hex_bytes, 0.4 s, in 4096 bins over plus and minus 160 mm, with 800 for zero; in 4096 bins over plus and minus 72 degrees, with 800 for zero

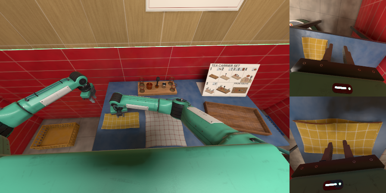R -184 686 332, -7 100 -2, 97 7 24, 30. L -385 597 426, 1 100 1, -5 -1 100, 30. Base. Camera 752, 0 80 60, 100 0 0

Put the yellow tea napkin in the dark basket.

76F73181C79A80E915B9B8047FD800800800800BA4800800800
